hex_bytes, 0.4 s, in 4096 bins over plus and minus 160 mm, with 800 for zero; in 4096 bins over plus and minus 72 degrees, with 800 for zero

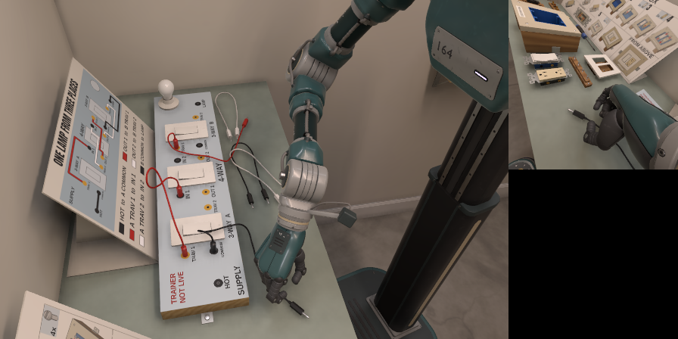R 75 746 388, 18 97 -16, -65 0 -76, 13, tips 17 27 107, 17 66 108, 7 43 74, -10 40 66, -21 39 59. Base. Camera 787, 1 72 69, 100 -1 0

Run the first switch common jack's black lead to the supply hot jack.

7EE80583E7FB800805DE1800800800800800800800800800800800800800800800800800800
